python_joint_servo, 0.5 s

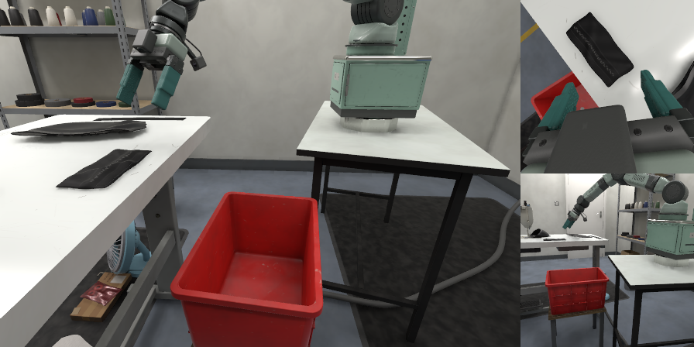R joints 58 64 11 63 15 23 -40, 488 -593 865, 50 -27 -82, -47 -88 0, 94. Camera 1005 -338 944, -91 -5 -40, -6 100 0
arm.servo_j([1.017, 1.116, 0.183, 1.093, 0.268, 0.405, -0.707])
arm.gripper.move(0.094)

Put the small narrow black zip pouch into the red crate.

arm.servo_j([1.039, 1.154, 0.198, 1.038, 0.272, 0.400, -0.721])
